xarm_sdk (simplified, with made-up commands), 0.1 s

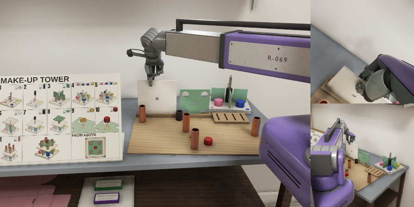R 707 389 168, 0 0 -100, 98 -19 0, 1, tips 15 41 122, 23 57 122, 7 56 124, -8 31 77, -18 32 68. Base. Camera -376 524 538, 91 -13 -39, -14 -99 -1
arm.set_servo_cartesian([707.4, 388.6, 167.9, -179.9, 0.3, 79.2])
arm.set_gripper_position(10)
arm.move_thumb(15.2, 40.6, 121.7)
arm.move_index(23.0, 57.1, 121.7)
arm.move_middle(7.1, 56.3, 123.6)
arm.move_ring(-8.3, 31.1, 76.6)
arm.move_little(-17.6, 31.9, 68.4)
base.move(0.0, 0.0, 0.0)

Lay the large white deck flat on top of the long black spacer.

arm.set_servo_cartesian([708.0, 388.7, 169.6, -179.9, 0.2, 79.2])
arm.set_gripper_position(4)
arm.move_thumb(20.1, 71.1, 103.9)
arm.move_index(21.3, 44.9, 116.9)
arm.move_middle(4.5, 37.1, 113.2)
arm.move_ring(-8.3, 30.1, 72.5)
arm.move_little(-16.6, 30.9, 64.4)
